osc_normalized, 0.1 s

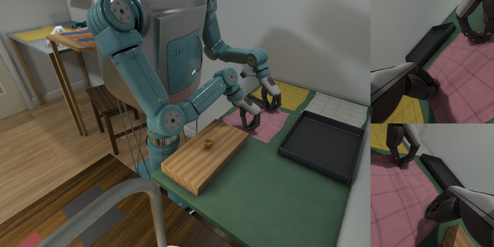R 386 70 15, 0 0 -100, 98 18 0, 0, tips 15 44 124, 21 57 126, 5 58 125. L 415 252 14, 0 0 -100, -96 27 0, 0, tips 13 -54 119, 21 -57 124, 4 -63 123. Base. Camera 554 -647 552, -43 67 -60, 84 54 -1

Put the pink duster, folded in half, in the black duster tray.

[0.000, 0.001, 0.011, 0.000, 0.000, 0.000, 0.32, 0.000, -0.041, -0.003, 0.000, 0.043, -0.003, 0.000, 0.034, 0.000, 0.002, 0.001, 0.008, 0.000, 0.000, 0.000, 1.00, -0.008, 0.061, 0.032, 0.004, -0.038, 0.022, 0.000, -0.003, 0.009, 0.000, 0.000, 0.000]
